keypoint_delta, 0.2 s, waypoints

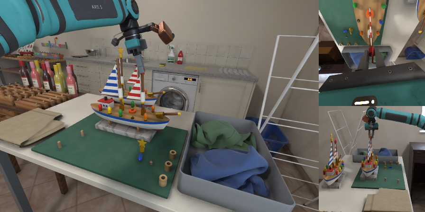R -68 118 654, 29 96 -3, 8 1 100, 18. Base. Camera 443, 2 40 92, 100 -5 0

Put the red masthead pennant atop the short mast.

R500500501499501486501501512 B500500500
